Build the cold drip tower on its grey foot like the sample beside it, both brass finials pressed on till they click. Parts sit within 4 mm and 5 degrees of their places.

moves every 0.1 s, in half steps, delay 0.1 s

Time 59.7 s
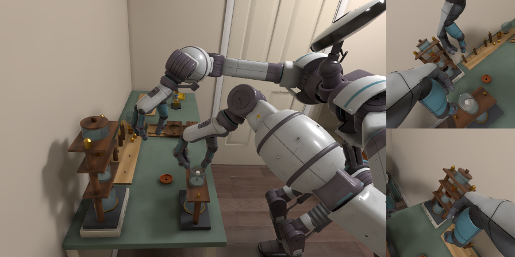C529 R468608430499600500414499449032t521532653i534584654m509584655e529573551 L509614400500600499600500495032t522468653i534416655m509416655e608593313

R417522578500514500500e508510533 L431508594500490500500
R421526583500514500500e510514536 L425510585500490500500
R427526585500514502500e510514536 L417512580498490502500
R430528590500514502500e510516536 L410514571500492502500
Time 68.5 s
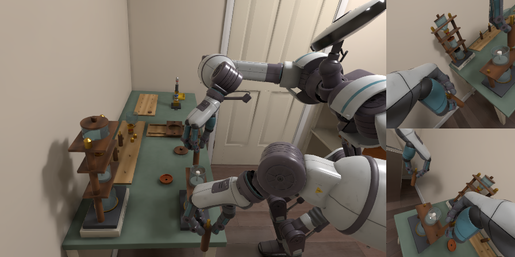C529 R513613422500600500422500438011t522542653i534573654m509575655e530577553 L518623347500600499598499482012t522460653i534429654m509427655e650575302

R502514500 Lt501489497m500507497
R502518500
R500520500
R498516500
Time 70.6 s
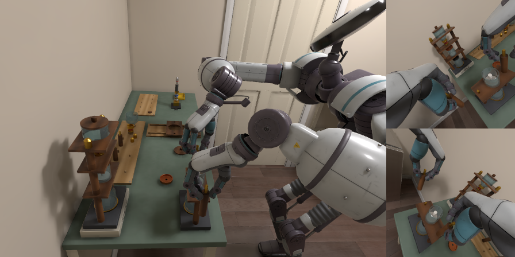C529 R513616422499600500422500438027t522534653i534581654m509583655e530579553 L517614369500600499600500493012t522460653i534429654m509427655e637582303

R498422502500502500500e499456496 L492474578498490500500
R493412505500504500500m500499500e499452494 L494486578498492500500
R473424519500506500500e503458508 L495498558500494500500
R456458531500506498500t500498500i500502501m500502500e505480521 L497510536
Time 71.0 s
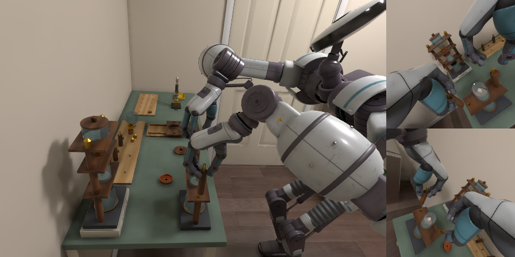C529 R512600422499600500421499439028t522533653i534582654m509583654e530570552 L515609385500600498600500500012t522460653i534429654m509427655e622587307

R447508540500508498500t500495500i500506501m500506500e508508535 L498510516
R447554538500508500500t500492500i500509500m500509500e507534537 L499510506
R451582534500510500500t500490500i500510500m500510500e508546533
R456588531500510500500t500489500i500510500m500510500e507548525
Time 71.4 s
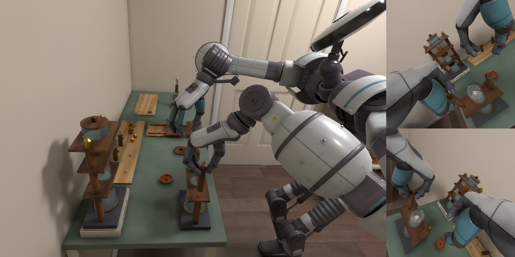C529 R501604430500600500418500443042t521527653i534590655m509590654e531570558 L515611388500600499600500501012t522460653i534429654m509427655e618589308

R462590527500510500500t500489500i500510500m500510500e507548521
R464594526500512502500t500492500i499508500m500507500e508550519
R467592524500512502500e508548515
R469596522500510500500e508550513
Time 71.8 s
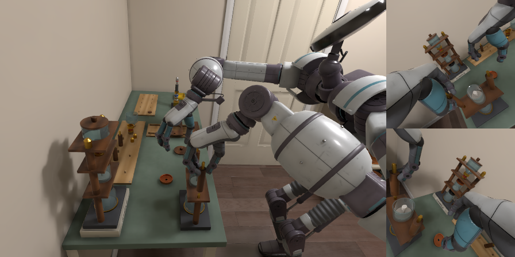C529 R493623436500600500413500450066t521515653i534601655m509601654e532580563 L515611388500600499600500501012t522460653i534429654m509427655e618589308

R471596521500510500500e509550509
R476598517500508502500e509548507
R480598514500508502500
R484596512500508500500
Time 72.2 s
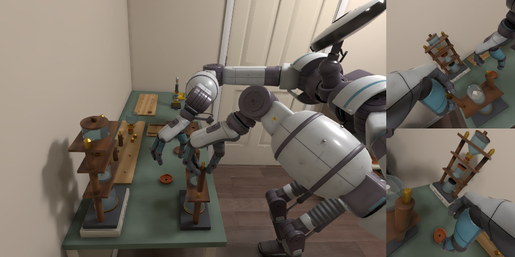C529 R487643440500600500410500456067t521514653i533602655m509602654e534591565 L515611388500600499600500501012t522460653i534429654m509427655e618589308

R489586509
R494570503e508534501
R496546501e506520503
R500526500e502510500
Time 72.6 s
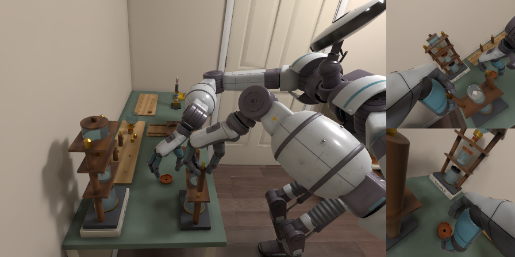C529 R485659441501600500409501459067t521514653i533602655m509602654e536600565 L515611388500600499600500501012t522460653i534429654m509427655e618589308

R502512500
R500504500
hold
R500500500
hold
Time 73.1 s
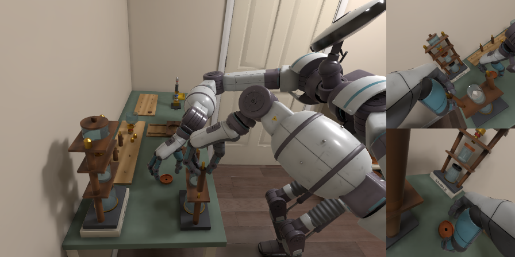C529 R485662441500600500409500459067t521514653i533602655m509602654e537602565 L515611388500600499600500501012t522460653i534429654m509427655e618589308

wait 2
R500510502 L498512500
R502520502 L498522500
R502528502 L498524500
R500526500t500504500i500499500m500498500 L500518498
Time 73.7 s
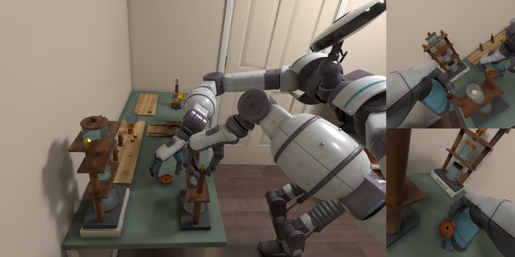C529 R485665442500600500409501459067t521514653i533602655m509602654e537603565 L515614388500600499600500500012t522460653i534429654m509427655e619589308

R500522500t500507500i500495500m500495500 L500518500
R500516498 L500520500
Rt500504500i500495500m500495500 L500518500
Rt500503500i500495500m500495500 L500512500
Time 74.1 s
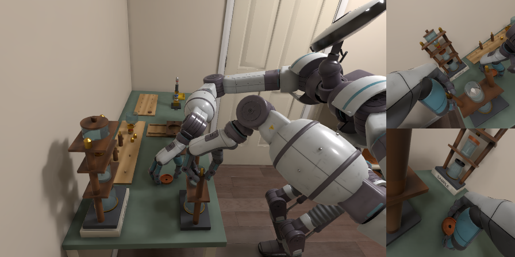C529 R485669441500600500409500459057t521520653i533598655m509597654e538606565 L515618388500600499600500500012t522460653i534429654m509427655e620590308

Rt500503500i500495500m500495500 L500506500
R500500502t500504500i500495500m500495500 L500504500
Rt500499500i500494500m500501500
Ri501494500 Lt502488497
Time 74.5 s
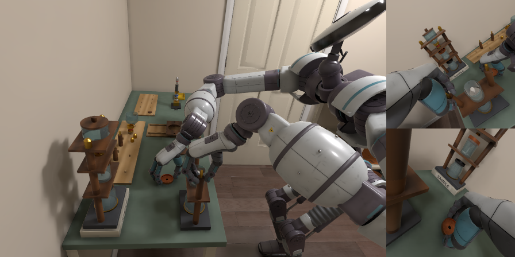C529 R485669442500600500409500459050t522522654i533592655m509593655e538606565 L515619388500600499600500500012t522460653i534429654m509427654e620591308

Rt500504499i500499499m500498499
Rt501511499i500499499m500495499
Rt501515498i499497499m500493499 Lt501491498i499504499m499506498
R500492500i499494499 L500500500t500497499i500501499m500502499
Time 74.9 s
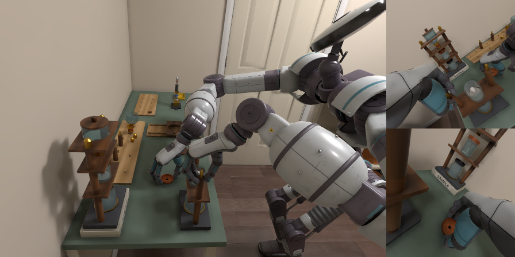C529 R485669442500600500409500459049t522523653i534591654m509593654e538606565 L515619388500600499600500500012t522460653i534428654m509427654e620591308

R500482500m500493498 Lt500501500i500500499m500499500
R498468498m500493498e494478499 Li500499500
R497456496e492472497 L500498500t500501500m500499500
R496438487e489464493 Li500499500m500499500
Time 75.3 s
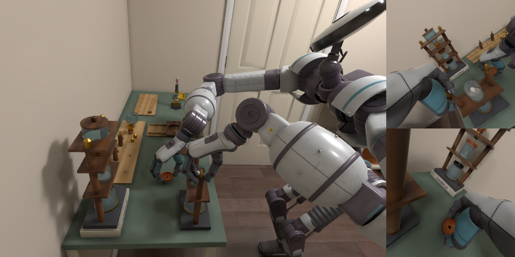C529 R485664441500600500409500459048t522523653i534591654m509593654e537604565 L515619388500600499600500500015t522462653i535427654m509425655e620591308

R493424479500498500500 L502498500t500503500i500497500m500497500
R486414466502496500500 L502492500t500507500i500491500m500492500
R484410454502494500500e477452457 L500482500t500506500i499492500
R483412441500494500500e477452447 L500462500t499502500m500496500
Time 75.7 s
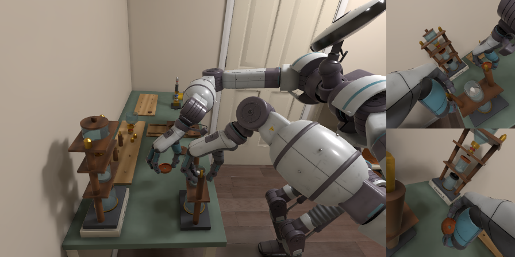C529 R483648436500600500410500457048t522523653i534591654m509593654e534597562 L515618388500600499600500500026t522467653i535421654m509419655e620590308

R486418434e479456441 L500444498t499499500
R491424428500496500500e481458431 L501422496500502500500
R499426425500494500500e483456429 L501410490500504500500t500499500
R516432423500494502500 L504416466500506500500
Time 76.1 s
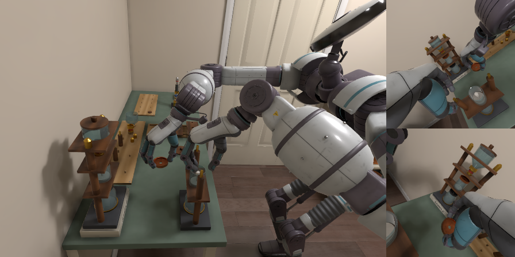C529 R480632422500600501411501454048t522523653i534591654m509593654e530587549 L515605387500600499600500500029t521467653i534418654m509417655e617588308

R532434425500494502500 L506436440500508500500
R553442432 L507482416500510500500
R572448445498496500500e495468457 L508526408500512500500
R589464463498494500500 L507558410500512500500
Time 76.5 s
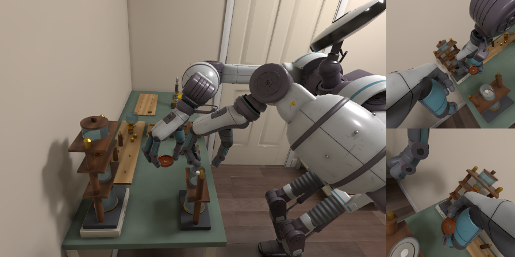C529 R488619408500600500413500451048t522523653i534591654m509593654e527580536 L516596374500600498600500493029t521467653i534418654m509417655e623583306

R595474482 L507570416500512500500
R593490496500496500500 L506576424500512500500
R582498502e500496502 L505578428500510500500
R560508506e500498502 L506572438500508502500
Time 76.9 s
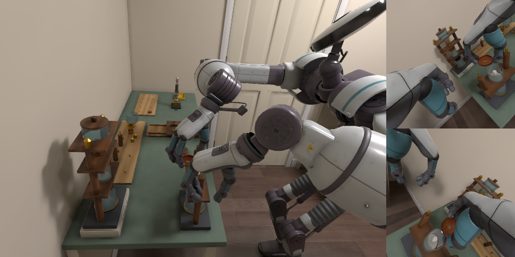C529 R507614404499600500415499448048t522523653i534591654m509593654e527577533 L517610357500600498599499484029t521467653i534418654m509417655e641579303

R538510505e500502500 L504562450
R518510504e500504500 L502546466500502500500
R506506503 L500532482
L501516492
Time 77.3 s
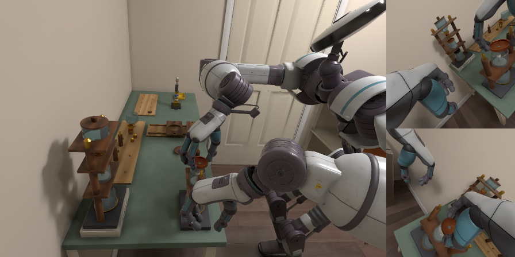C529 R515616405499600500415499448048t522523653i534591654m509593654e527577534 L518622348500600499598500481029t521467653i534418654m509417655e649576302

R500502500
hold
hold
hold
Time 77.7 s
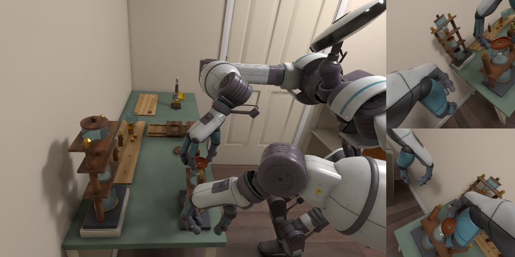C529 R515616405500600500415500448048t522523653i534591654m509593654e527577534 L518623347500600498598500481029t521467653i534418654m509417655e650576302

R498510498
R498518498
R498518498
R498510498
R500510500
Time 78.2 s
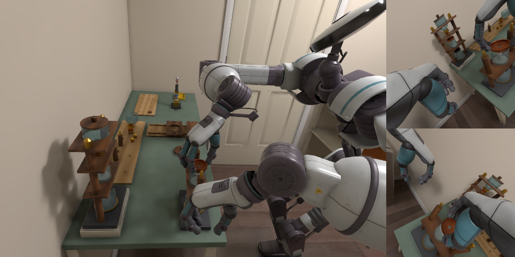C529 R514619404500600500415500448048t522523653i534591654m509593654e527579533 L518624347500600498598500481029t521466653i534418654m509417655e650576302

R500512500
R500512500
R500508500
R502506500
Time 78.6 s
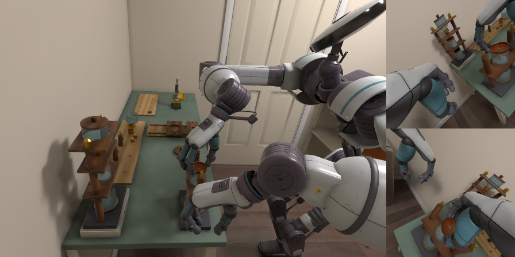C529 R514621404500600500415500448048t522523653i534591654m509593654e527581533 L518623347500600498598500481029t521467653i534418654m509417655e650576302

R500504500
hold
hold
hold
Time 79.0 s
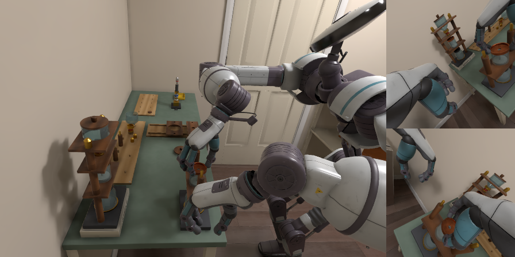C529 R514622404500600500415500448048t522523653i534591654m509593654e527581534 L518623347500600498598500481029t521467653i534418654m509417655e650576302

Rt500506499i500497499m500497499 L500480502t500502500i500498500m500498500
R500500500t500501500i500499500m500499500 L499454504500498500500
Rt500499500i500501500m500501500 L499426510
Ri500501500 L498410518500496500500
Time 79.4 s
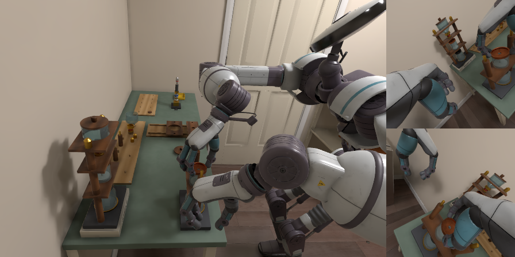C529 R514622404500600500415500448050t522522653i534591654m509593654e527581533 L518617348500600498598500482032t521468653i534416654m509416655e649576302

R500498500i500501500m500501500 L496402532500496500500e462504501
Rt500499500i500502500m500501500 L494404548500496500500
R500492500t500495500i500505500m500505500 L490410563500494500500
R500482502t500493500i500507500m500507500 L488424577500494498500
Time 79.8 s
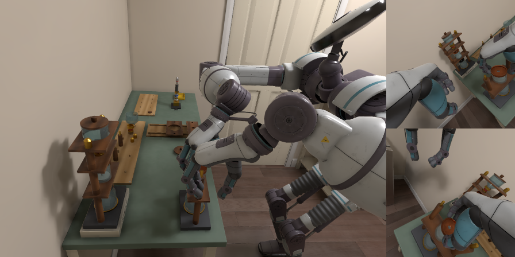C529 R514622404500600500415500448053t521521653i534593654m509595654e527581533 L517597355499600499599500485032t521468653i534416654m509415655e642577302

R499462504t500495500m500505500 L483438589500494500500
R499448510t500498500m500501500e499466506 L478452596500494500500
R500438534500502500500 L473466601498494500500
R500438563500506500500i500502500m500501500 L470478605498494500500
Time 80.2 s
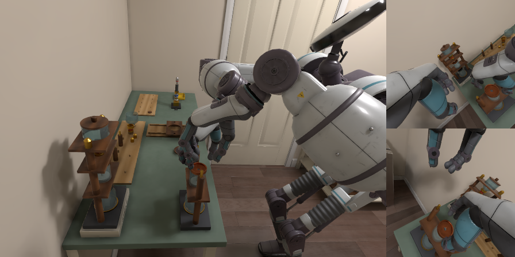C529 R514613406500600500415500448064t521515653i534600654m509600654e527577534 L513585374499600499599500490032t521468653i534416654m509415655e623581306

R498454591500508500500t500496500i500505500m500504500 L466490609500494500500e389510544
R496474606500508500500t500493500i500507500m500507500 L462498608500494500500e393504551
R497492615500508500500t500494500 L460506606500494500500
R499504615500510498500e525506606 L459512604500494500500
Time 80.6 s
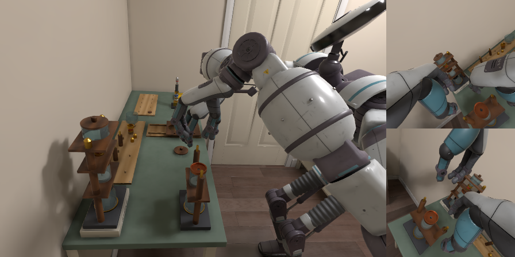C529 R514605425499600500412499453074t521510653i534606654m509606654e529573549 L506583396500600499600500494032t521468653i534416654m509415655e600584315

R499516615500510498500e531510607 L455520601500494500500
R498518613502510498500e535510605 L453522597500492500500
R498524613502512498500e540514600 L451524597500492500500
R498528611502512500500e546518601 L450528594498492500500
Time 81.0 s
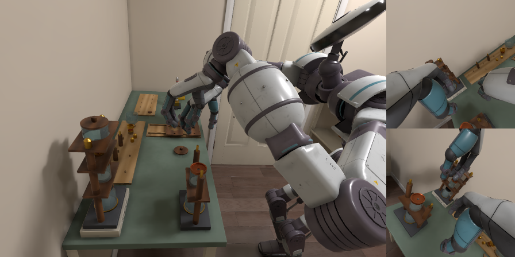C529 R514608448500600500409500459078t521509653i534607654m509607654e535575571 L497587416500600499600500500032t521468653i534416654m509415655e579586329

R498532611500512500500e554520602 L446530594500494502500
R498534609500512498500e558518600 L444532592500494502500
R500536609502512498500e562518597 L442536589500494502500
R500538609502512500500e569518593 L443538585500492502500
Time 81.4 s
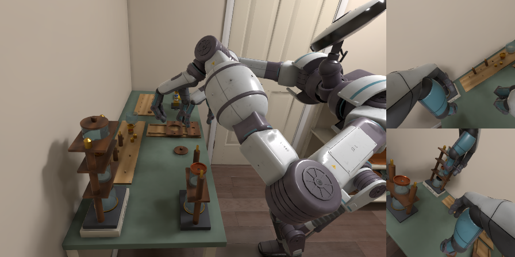C529 R514615471500600499405500467078t521509653i534607654m509607654e546579592 L486594436500600499600500505032t521468653i534416654m509415655e564588344

R498538607500512500500e575516592 L439538583500492502500
R498544607500512498500e579516589 L439542583500494500500
R498544607502510500500e582514581 L435542582500494500500
R498546607502510500500e587512578 L434544578500494502500
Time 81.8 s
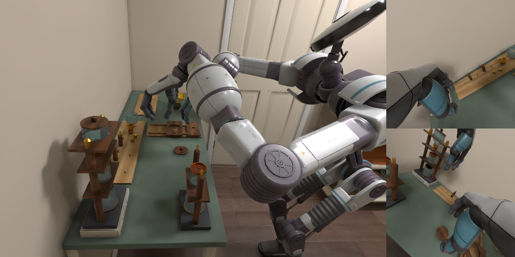C529 R514623494500600500403500476078t521509653i534607654m509607654e562582611 L473602454501600499600499510032t521468653i534416654m509415655e552590361

R501546605500512500500e590508572 L432546576500494502500
R499548605500512500500e592506568 L432546574502494502500
R499550603500510500500e593500562 L428546571502494502500
R499552603500508500500 L427548569499494504500
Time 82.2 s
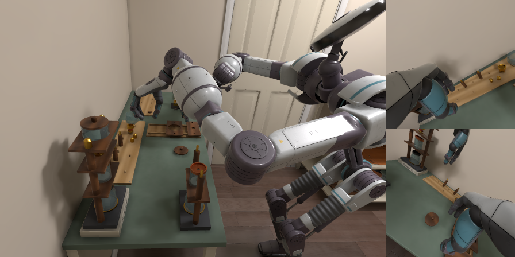C529 R514633515500600500401500483078t521509653i534607654m509607654e580584627 L459611470501600499599499514032t521468653i534416654m509415655e544592379

R499554601500508500500 L425548567499494504500
R499558601500508500500 L425550565502494502500e479502586
R500562597500508500500 L423554563502496502500
R499564589 L422552559500496502500
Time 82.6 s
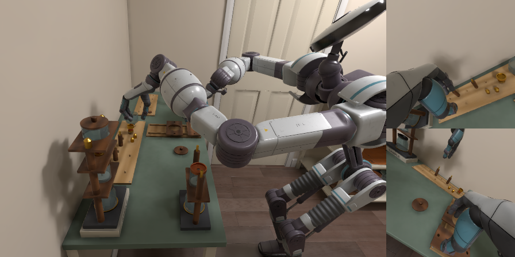C529 R513645536500600500401500489078t521509653i534607654m509607654e599584637 L444622484501600499598499518032t521468653i534416654m509415655e538593397

R499562570 L422558557500496502500
R498554550 L423558553
R501540526 L430560543e499496585
R501524510 L443556533501500504500e498482566
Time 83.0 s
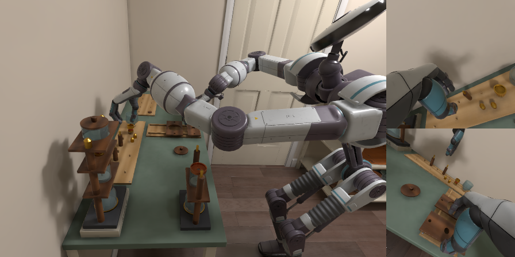C529 R513657550500600500400500490078t521509653i534607654m509607654e611583641 L429633496502600498598499520032t521468653i534416654m509415655e536593419

R500508502 L461544519e499478540
L479530507e497482520
L490518501e500486502
R500500498 Le499488496
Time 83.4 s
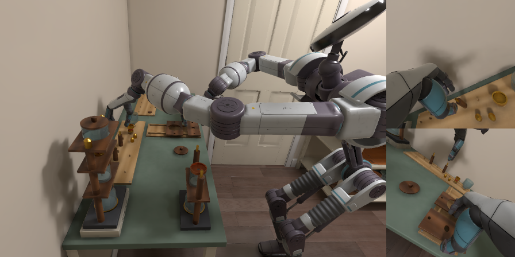C529 R513659551500600500400500490078t521509653i534607654m509607654e612584642 L422642500501600498598500520032t521468653i534416654m509415655e535589430

R500502498 L498504498
Le499492494
L500502500
hold
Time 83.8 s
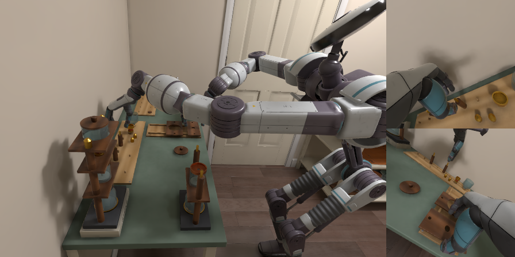C529 R513659550500600500400500490078t521509653i534607654m509607654e612584642 L421643500500600499598500520032t521468653i534416654m509415655e535587430

hold
R500510502500502500500 L498512502
R498522502502502498500 L496524501
R498530500 L496528501
R498530500t500502500i500498500m500498500 L498526500
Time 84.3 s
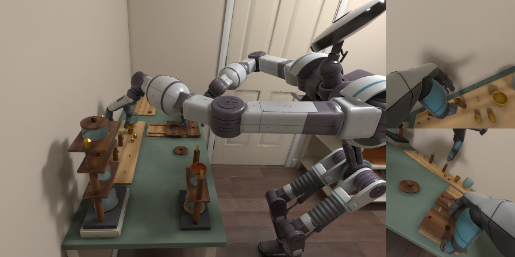C529 R513661551500600500400500491078t521509653i534607654m509607654e612584641 L421645500500600499598500520032t521468653i534416654m509415655e535588431

R500522500t500506500i500494500m500495500 L498532498
R502514500 L500540500
Rt500504500i500495500m500495500 L500540500e501514506
R500504500t501500500i500499500m500499500 L500534500t500498500i500501500m500503500
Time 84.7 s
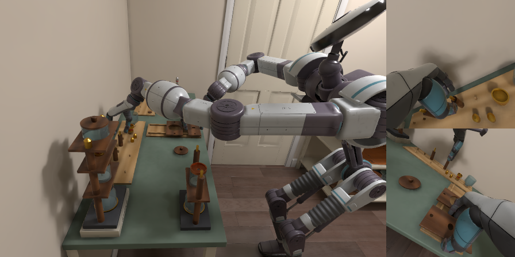C529 R513666550500600501400500491070t521513653i534603654m509603655e611586641 L421651500500600499598500520032t521468653i534416654m509415655e536591432

Rt500505500i499498500m500498500 L500522500t500495500i500504500m500506500
Rt500510499i499496500m500497499 L500514500t500495500
Rt500513499i499495500m500495499 L500506500t500496500i500504500m500506499
Ri500494500 Lt500496500i500504500m500506499
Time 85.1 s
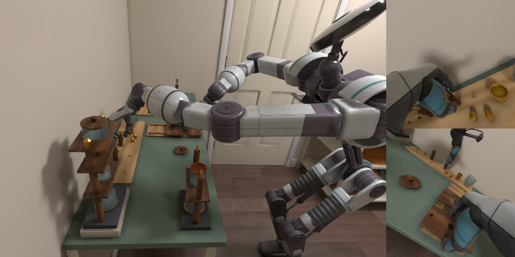C529 R513666550500600501400500491068t521513653i533602654m509602654e611586641 L421657500500600499598500520024t521464653i534419654m509420655e536593432

Rt501512499i500492499m500493499 Lt500496500i500504500m500505500
Lt500496500i500504500m500504500
Ri500493500 Lt500501500i500504500m500499500
Li500504500
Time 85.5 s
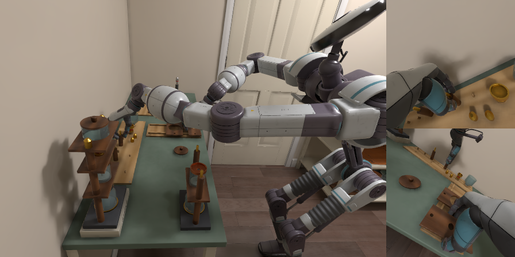C529 R513666550500600501400500491067t521514653i534601654m509602654e611586641 L421657500500600499598500520016t522461653i534424654m509426655e536593432

Li500502500
Lt500493498m500503499
Lt501491498i499501499m499505499
L500492500t500494499m500504499
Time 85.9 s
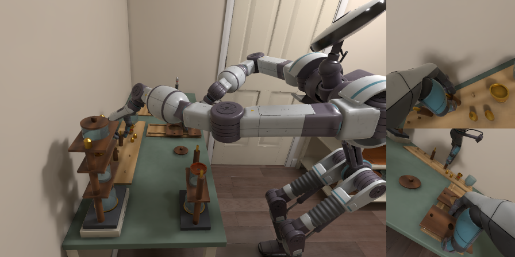C529 R513666550500600501400500491067t521514653i534601655m509602654e611586641 L421657500500600499598500520016t521462653i534426655m509425654e536593432

L500482500t500494499i499503499
R500494500 L502468498t500493499m500504499
R500484500 L505460493m499505498
R501468496 L515450474500502500500t500493498
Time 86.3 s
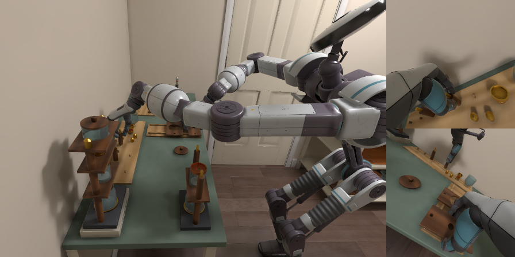C529 R513666550500600501400500491067t521514653i534601655m509602654e611586641 L421654500500600499598500520014t522460653i533426654m509426655e536592432

R501456490 L528444453i500504499
R501440476 L541438433500504500500t500492498e498474387
R499430460500500500500e475488493 L548436423500506498500t500491498m500505498e506472378
R500424439e454490484 L553438418500506498500t500490497i499504498m500506497e512476378
